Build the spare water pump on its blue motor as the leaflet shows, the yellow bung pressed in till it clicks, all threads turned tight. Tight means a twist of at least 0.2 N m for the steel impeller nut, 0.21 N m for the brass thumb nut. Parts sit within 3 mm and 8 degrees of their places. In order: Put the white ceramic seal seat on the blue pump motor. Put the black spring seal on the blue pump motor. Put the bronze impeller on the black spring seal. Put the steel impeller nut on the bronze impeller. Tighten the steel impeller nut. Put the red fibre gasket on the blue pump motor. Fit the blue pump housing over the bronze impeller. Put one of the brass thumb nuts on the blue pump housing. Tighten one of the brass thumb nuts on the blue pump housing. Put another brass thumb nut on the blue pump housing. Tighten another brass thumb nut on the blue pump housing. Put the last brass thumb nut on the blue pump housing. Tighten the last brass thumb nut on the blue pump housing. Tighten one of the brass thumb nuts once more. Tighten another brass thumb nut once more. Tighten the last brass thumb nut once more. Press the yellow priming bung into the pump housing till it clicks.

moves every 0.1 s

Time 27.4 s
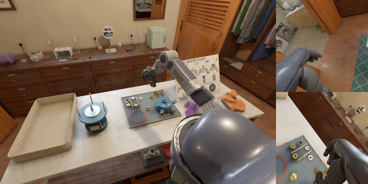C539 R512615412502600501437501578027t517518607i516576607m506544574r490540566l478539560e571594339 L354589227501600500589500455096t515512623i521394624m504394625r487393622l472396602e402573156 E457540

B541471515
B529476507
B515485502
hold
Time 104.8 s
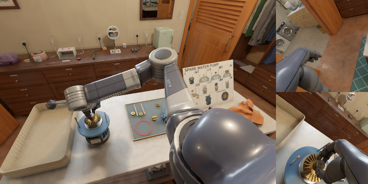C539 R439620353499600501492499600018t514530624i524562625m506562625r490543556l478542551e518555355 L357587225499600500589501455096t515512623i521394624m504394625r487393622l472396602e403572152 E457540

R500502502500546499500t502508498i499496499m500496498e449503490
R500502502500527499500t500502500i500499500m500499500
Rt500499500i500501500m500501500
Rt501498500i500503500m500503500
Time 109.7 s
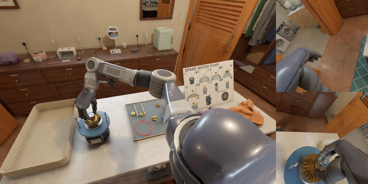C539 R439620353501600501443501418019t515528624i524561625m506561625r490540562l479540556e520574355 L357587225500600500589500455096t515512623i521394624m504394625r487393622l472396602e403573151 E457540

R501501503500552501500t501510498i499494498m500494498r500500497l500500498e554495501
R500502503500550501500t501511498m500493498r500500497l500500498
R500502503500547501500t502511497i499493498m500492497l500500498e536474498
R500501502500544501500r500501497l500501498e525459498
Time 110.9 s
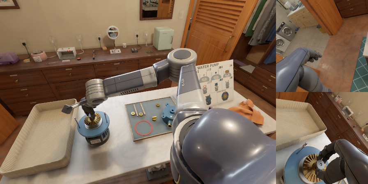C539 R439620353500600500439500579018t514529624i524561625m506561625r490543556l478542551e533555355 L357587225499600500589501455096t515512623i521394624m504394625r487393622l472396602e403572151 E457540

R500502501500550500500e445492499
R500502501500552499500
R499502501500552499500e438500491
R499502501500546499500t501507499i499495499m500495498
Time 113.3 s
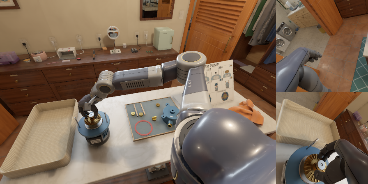C539 R439620353500600501402500522030t515525624i524569625m507569626r490540566l478539559e541557354 L357587225500600500589501455096t515512623i521394624m504394625r487393622l472396602e403573152 E457540

R500501504500467500500
R499501503500466500500e494528502
R499502503500461500500
R500502503500456500500
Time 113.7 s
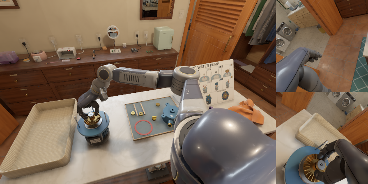C539 R439619353500600500406500467030t515525624i524569625m507569626r490540566l478539559e540571355 L356586225499600500589501455096t515512623i521394624m504394625r487393622l472396602e403572151 E457540

R500501503500453500500
R499502503500450499500e457498502
R499502503500448499500
R499502503500449500500e445486498
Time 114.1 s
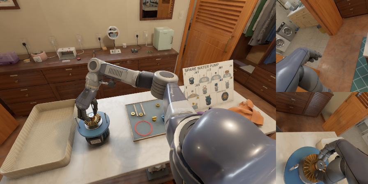C539 R439621353500600499455499411030t515525624i524569625m507569626r490540566l478539559e522576355 L357587225499600500589501455096t515512623i521394624m504394625r487393622l472396602e403573151 E457540

R499502503501464500500
R499501503501485499500
hold
Rt500501500i499498500m500497499
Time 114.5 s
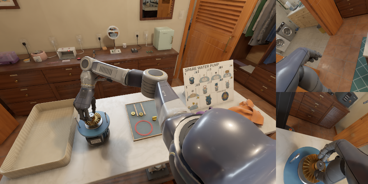C539 R439620353500600500476500403030t515524624i524569625m507569626r490540566l478539559e512573354 L357587225499600500589501455096t515512623i521394624m504394625r487393622l472396602e403573151 E457540

Rt500504500i499495500m500494499
Ri500495500
Rt500504500i500495500m500495500
Rt499499500i500495500m500496500
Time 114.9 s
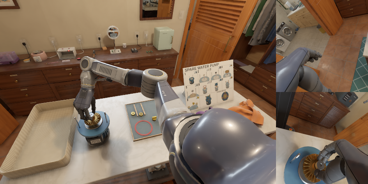C539 R439620353500600500475500403021t516527625i524563626m507563625r490540566l478539559e511573354 L357587225499600500589501455096t515512623i521394624m504394625r487393622l472396602e403573151 E457540

R499502503i500495500m500498500
Rt500502500i500499500
Rt501509498i500498499m500498499l501500500
Rt501513497i499496498m499496498r500500497l501500498
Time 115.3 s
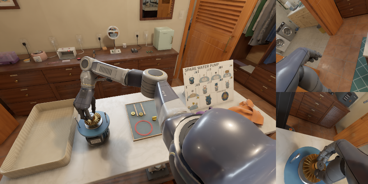C539 R439620353500600500475500403020t515527624i524561626m507562625r490540566l479539559e511573354 L357587225499600500589501455096t515512623i521394624m504394625r487393622l472396602e403573151 E457540

Rt501515496i499494497m499494497
Rt501513497r500500497l501500497
R499502502500515500500i499493498m500494498r500500497
R499502503500536500500l500500498e543503505
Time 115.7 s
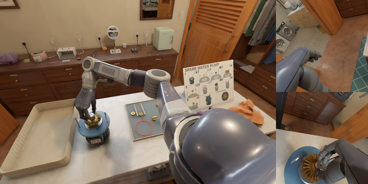C539 R439620353501600501460501409018t515528624i524561625m506561625r491540561l479539556e515574354 L357587225500600500589500455096t515512623i521394624m504394625r487393622l472396602e403573151 E457540

R500502503500549501500r500500497l500500498e555501504
R500502503500552501500
R500502503500550501500r500500497l500501498e545486499
R499502503500547501500e534471499
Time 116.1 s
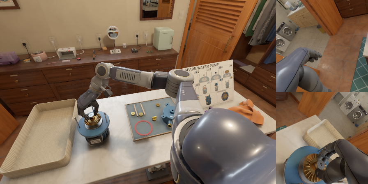C539 R439620353501600501408501461018t515529624i524561625m506562625r491540558l479540553e535574355 L357587225499600500589501455096t515512623i521394624m504394625r487393622l472396602e403572151 E457540

R499502502499543501500
R500502502499538501500t502513497m500493497r499501499l500501498e512458498
R500502503500535500500
R500502503500534500500e491450497
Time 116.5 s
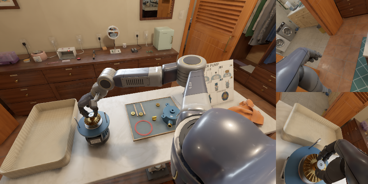C539 R439620353500600501402500517018t514528624i524561625m507562625r490541557l478541551e542560354 L356587225499600500589500455096t515512623i521394624m504394625r487393622l472396602e403572151 E457540

R500502502500533500500t503513497r500501499
R500503502500532500500e480468498
R500503502499534500500
R500502503499540500500t503512497r500502499e467485500
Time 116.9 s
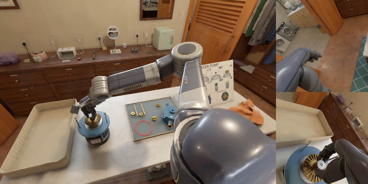C539 R439621353500600500422500563018t515529624i524561625m507563625r490542556l478541551e536550354 L357587225499600500589501455096t515512623i521394624m504394625r487393622l472396602e403573151 E457540

R500502503500546500500
R500502502500549500500e447490497
R500502502500551499500
R500502502500553499500e441500492
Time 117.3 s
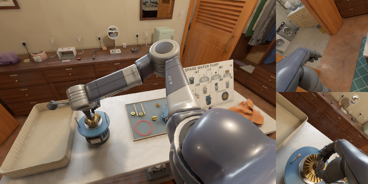C539 R439620353499600500485500599018t516529624i524561625m507562625r490543556l478541551e519548354 L357587225499600500589501455096t515512623i521394624m504394625r487393622l472396602e403572151 E457540

R500502502500551499500t501509498i499495499m499494498
R500502501500533499500t500504499i499498499m500498499
Rt500499500i500501500m500501500
R501502501499503499500t500498500i500503500m500502500
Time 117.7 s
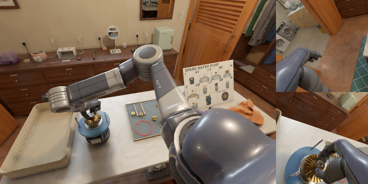C539 R439620353500600501524499597020t516528625i524562625m506564625r490543556l478541551e506551352 L357587225499600500589500455096t515512623i521394624m504394625r487393622l472396602e403572151 E457540

Rt500497500i500504500m500503500
Rt500496500i500504500m500504500
Ri500505500m500504500r500499502l501498502
Rt500499500m500503500r500498506l500498505
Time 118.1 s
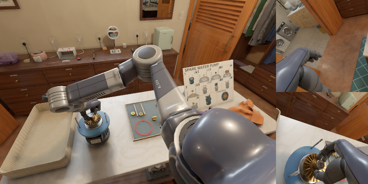C539 R439620353500600500525500597029t516524624i524567625m506568625r490542557l479540552e505551352 L357587225499600500589501455096t515512623i521394624m504394625r487393622l472396602e403573151 E457540

Rt499500500r500499504l500498505
Rr500497504
Rr500498504l501500502
Rl501500502
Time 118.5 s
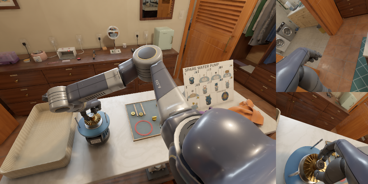C539 R439620353500600500525500597030t515524625i524568625m506569625r490539563l479539557e505552352 L357587225499600500589501455096t515512623i521394624m504394625r487393622l472396602e403573151 E457540

hold
R500502502500497500500r500501502l500500502e494491496
R500502502500480500500e509487500
R499502502500460500500
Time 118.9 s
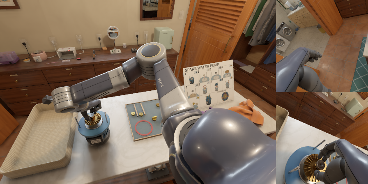C539 R439620353500600501504499600030t515524625i524568625m506569625r490540566l479539559e509550352 L357587225500600500589500455096t515512623i521394624m504394625r487393622l472396602e403573152 E457540

R501502502499451500500e539487504
R501502502499449500500
R500502501500450500500e541492500
R499502501499451500500
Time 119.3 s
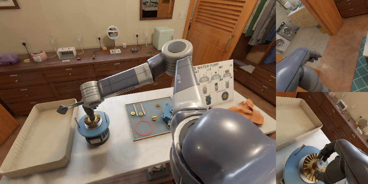C539 R439620353501600501434500575030t515524625i524568625m506569625r490540566l479539559e528548354 L357587225499600500589501455096t515512623i521394624m504394625r487393622l472396602e403572151 E457540

R499502502499456500500e529497497
R499502502499462501500
R499501502499466501500
R499501503499467501500
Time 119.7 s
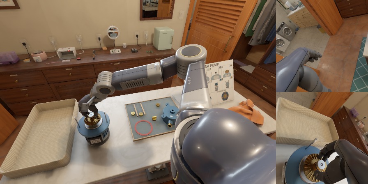C539 R439620353500600500404500528030t515524625i524568625m506569625r490540566l479539559e540552354 L357587225500600500589501455096t515512623i521394624m504394625r487393622l472396602e403572152 E457540

R500501503500467500500
R500501503500467500500
R499501503500465500500
R499502503500461500500
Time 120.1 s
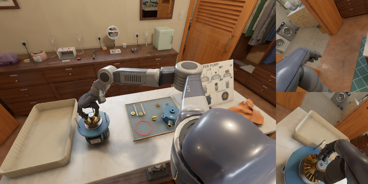C539 R439620353500600500403500477030t515524625i524568625m506569625r490540566l479539559e541566355 L356587225499600500589501455096t515512623i521394624m504394625r487393622l472396602e403572151 E457540

R500502503500457500500
R500502503500453500500e465507503
R499502503501450499500
R499502503501448499500e449492499
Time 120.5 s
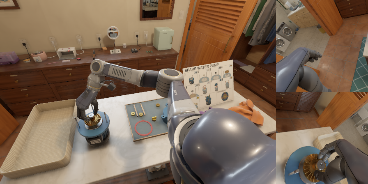C539 R439621353500600500443500418030t515524625i524568625m506569625r490540566l479539559e526574355 L357587225499600500589501455096t515512623i521394624m504394625r487393622l472396602e403573151 E457540

R499502503500451500500
R499501503500470500500
R499502503501490499500
R501502504501498499500t500501500
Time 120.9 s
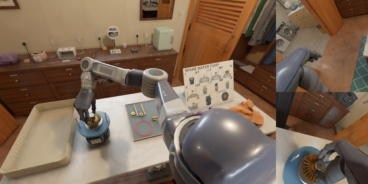C539 R439621353500600500476500403030t515524625i524568625m506569625r490540566l479539559e512573354 L357587225500600500589500455096t515512623i521394624m504394625r487393622l472396602e404573151 E457540

Rt500505500i500496500m500496500
Rt500506500i500495500m500495500
Rt500505500i500495500m500495500
Rt500500499i500495500m500495500
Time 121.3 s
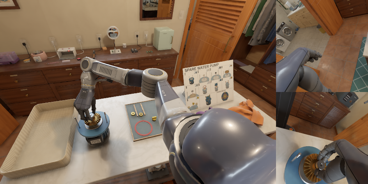C539 R439621353500600500476500403021t515528625i524563625m506564625r490540566l479539559e511573354 L357587225499600500589501455096t515512623i521394624m504394625r487393622l472396602e403573151 E457540

Rt500499500i500495500m500495500
Ri500495500m500499500
Rt499502500i499499500m500499500
Rt500508498i499499499m500497498r500500499
Rt500513496i499497498m500494497r500500497l501500497
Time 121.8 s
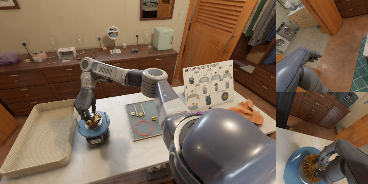C539 R439621353500600500476500403020t516527625i524561626m507562626r490540566l479539559e511573354 L357587225499600500589501455096t515512623i521394624m504394625r487393622l472396602e403573151 E457540

Rt500510498m500495498
R498502503500504500500t500508498i499496499r500500497
R499502503500522500500m499495498r500500497l501500497e526496505
R499502503500541500500t500509498i499495499m499494498
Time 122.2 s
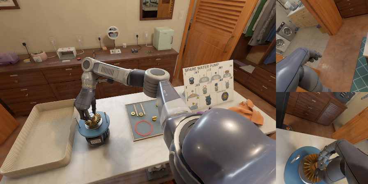C539 R439621353500600501463501407018t516528624i524561625m507562625r490540562l479539556e516573355 L357587225500600500589501455096t515512623i521394624m504394625r487393622l472396602e403573151 E457540

R499502503500550500500t500511497r500500497l500500498e555496503
R499502503500552501500t500512497i499494498m500493497r500500497l500500498
R499502503500549501500l500501498e543481498
R499502503500545501500t501512497r499501498e532465497
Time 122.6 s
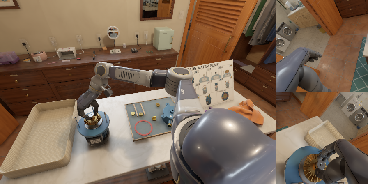C539 R439620353501600501409501458018t515529624i524560625m507562625r491540558l479539553e536571355 L357587225499600500589501455096t515512623i521394624m504394625r487393622l472396602e403572151 E457540

R500502503500540501500l500501499e518453497
R500502503500535501500
R500502504500532501500
R500501503499531500500r500501499l500501499
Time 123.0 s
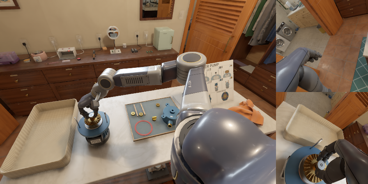C539 R439621353500600501401500512018t515529624i524560625m507562625r490541557l479540552e542556354 L357587225499600500589501455096t515512623i521394624m504394625r487393622l472396602e403573152 E457540

R501502503499531500500e487473497
R501502503500532500500e488495501
R501502503500534500500r500502499
R500502503500539500500
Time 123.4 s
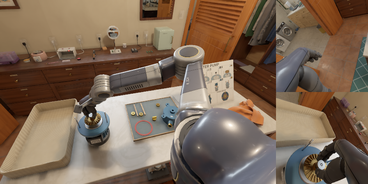C539 R439621353500600500417500556018t514529624i524560625m507563625r490542556l478541551e538552354 L357587225500600500589500455096t515512623i521394624m504394625r487393622l472396602e403572151 E457540

R500502503500545499500e456489501
R500502503500549499500
R500502502500551499500e442495496
R501502502500552500500
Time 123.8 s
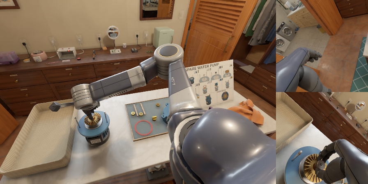C539 R439620353500600500474500597018t515529624i524560625m507563625r490543556l478541551e520552355 L357587225499600500589501455096t515512623i521394624m504394625r487393622l472396602e403572151 E457540

R501502502500551499500t502509498i499495499m499493498e443502489
R501502501500535499500t501504499i500498499m500497499
R500502501500514499500t499500500i500501500m500501500
Rt499498500i500502500m500502500
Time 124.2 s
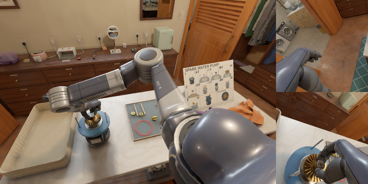C539 R439620353500600501525500597019t515528624i524561625m507564626r490543556l478541551e507554352 L357587225500600500589500455096t515512623i521394624m504394625r487393622l472396602e404572151 E457540

Rt500497500i500503500m500503500
Rt500496500i500504500m500504500
hold
R499502502t500499500i500504500m500503500r500499501l500499501
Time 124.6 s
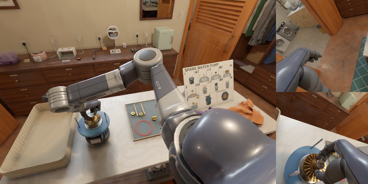C539 R439620353500600500525500597027t515525624i524566625m507568626r490543556l478541551e506554352 L357587225499600500589501455096t515512623i521394624m504394625r487393622l472396602e403572151 E457540

Rr500499502l501498503
Rr500498506l501498505
Rr500499504
hold
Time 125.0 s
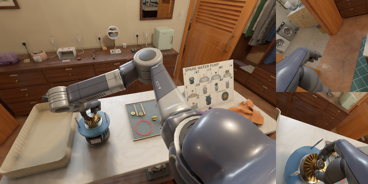C539 R439621353500600500525500597030t515525624i524568625m507569626r490541561l479539555e506554352 L357587225499600500589501455096t515512623i521394624m504394625r487393622l472396602e403572151 E457540

Rr500498503l500500502
Rr500498503
Rr500499503l500500502
R500502502500499500500l500500502
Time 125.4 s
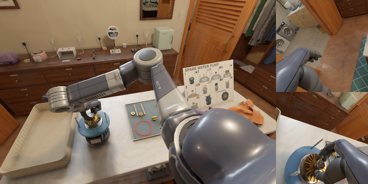C539 R439620353500600500525500597030t515525624i524568625m507569626r490539564l478539558e506554352 L357587225499600500589501455096t515512623i521394624m504394625r487393622l472396602e403572151 E457540

R500502502500483500500r500501501
R500502502500463500500r500501501e525487504
R500502502500453500500r500501501
R501502502499450500500e542490503
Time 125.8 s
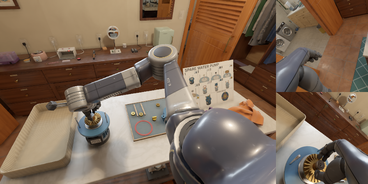C539 R439621353501600501470500595030t515525624i524568625m507569626r490540565l478539559e518552354 L357587225499600500589501455096t515512623i521394624m504394625r487393622l472396602e403573151 E457540

R500502501499449500500
R499502501499450500500e538494498
R499502501499455500500e529489496
R499501502499461500500e520490496
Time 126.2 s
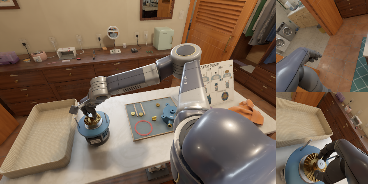C539 R439621353501600501415501553030t515525624i524568625m507569626r490540566l478539559e536551354 L356587225499600500589501455096t515512623i521394624m504394625r487393622l472396602e403573151 E457540

R499501502499465501500
R499501502499466501500
R500501503500467501500
R500501504500467500500e503530502
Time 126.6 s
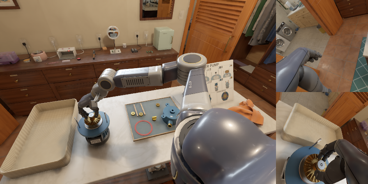C539 R439620353500600501400500505030t515525624i524568625m507569626r490540566l478539559e542558354 L357587225499600500589501455096t515512623i521394624m504394625r487393622l472396602e403573151 E457540

R499501503500464500500e492546502
R499502503500459500500e483543501
R500502503500467500500
R500502502500484500500
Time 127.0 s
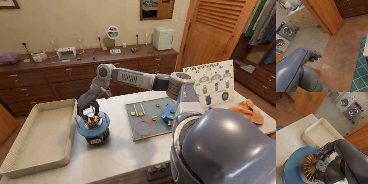C539 R439620353500600500410500457030t515525624i524568625m507570626r490540566l478539559e537577354 L357587225499600500589500455096t515512623i521394624m504394625r487393622l472396602e403573151 E457540

hold
R500502502500499500500
R500502503t500505500i500495500m500494500
hold
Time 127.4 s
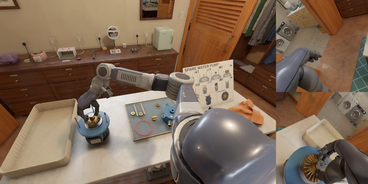C539 R439620353500600500410500455024t515527624i524566625m507566626r490540566l478539559e536577355 L357587225499600500589501455096t515512623i521394624m504394625r487393622l472396602e403573151 E457540

Rt500505500i499495500m500494500
Rt500499500i499495500m500494499
Rt500499500i500495500m500499499
Ri500497500
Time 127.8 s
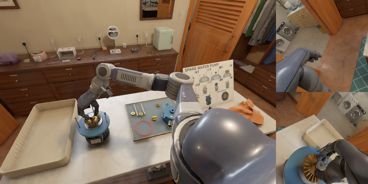C539 R439620353500600500410500455021t515527625i524561626m507563626r490540566l478539559e536577355 L357587225499600500589501455096t515512623i521394624m504394625r487393622l472396602e403573151 E457540

Rt501511498i499497499m499495498r500500499
Rt502519495i499494498m499491497r500500497l501500497
Rt501517495i499494497
Rt501518494i499492497m500490496r500500497
